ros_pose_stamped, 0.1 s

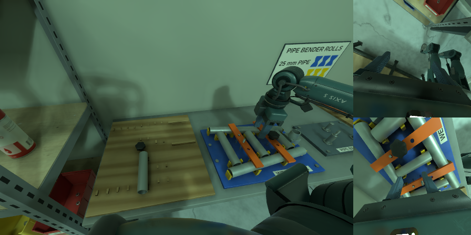R 321 -480 114, 0 0 -100, -83 55 0, 51. L 201 421 175, 0 1 -100, 8 -100 -1, 110. Base. Head -24 40. Camera 107 -34 491, 70 -31 -64, -41 -91 0
right_pose: {position: {x: 0.3206, y: -0.4802, z: 0.1136}, orientation: {x: 0.474, y: -0.881, z: 0.002, w: 0.000}}
right_gripper: {position: 0.0507}
left_pose: {position: {x: 0.2007, y: 0.4211, z: 0.1751}, orientation: {x: -0.999, y: -0.041, z: 0.000, w: 0.003}}
left_gripper: {position: 0.1100}
base: {forward: 0.0000, left: 0.0000, turn_left: 0.000}
head: {pan: -0.417, tilt: 0.698}

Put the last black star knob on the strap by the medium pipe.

right_pose: {position: {x: 0.3401, y: -0.4287, z: 0.1136}, orientation: {x: 0.588, y: -0.809, z: 0.002, w: 0.000}}
left_pose: {position: {x: 0.2009, y: 0.4208, z: 0.1752}, orientation: {x: -0.999, y: -0.041, z: 0.000, w: 0.002}}
base: {forward: -0.0001, left: 0.0000, turn_left: 0.000}
